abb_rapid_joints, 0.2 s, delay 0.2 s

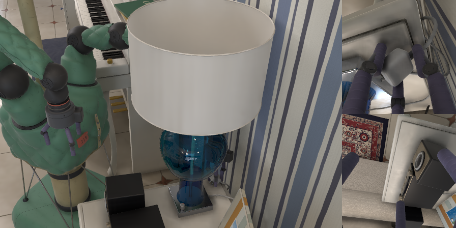R joints 3 -20 28 126 -27 48 16, 305 -241 299, 0 0 -100, 0 100 0, 102. L joints 3 73 -3 71 -14 32 -30, 683 103 20, 14 -21 -97, 61 79 -9, 39. Torso joints 66. Camera 1009 -871 1070, -38 71 -59, 88 48 1
T_ROB_R: MoveAbsJ [2.6,-20.1,28.1,126.5,-27.4,48.0,16.3], vmax, fine, tool0;
T_ROB_R: g_MoveTo 101.9;
T_ROB_L: MoveAbsJ [2.8,72.8,-3.2,70.8,-13.7,31.6,-30.1], vmax, fine, tool0;
T_ROB_L: g_MoveTo 39.4;
Set_torso [66.0];

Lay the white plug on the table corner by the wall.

T_ROB_L: MoveAbsJ [2.9,72.7,-3.0,71.2,-13.9,31.0,-30.0], vmax, fine, tool0;
T_ROB_L: g_MoveTo 56.3;
